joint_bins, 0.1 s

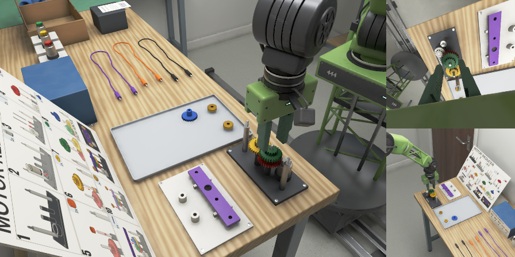R joints -12 28 114 0 38 -68, 734 137 93, 0 0 -100, 98 -18 0, 34. Torso joints 552. Camera 1102 401 514, -44 -62 -66, -80 60 -4

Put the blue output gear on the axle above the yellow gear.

133 126 128 128 129 123 59 128
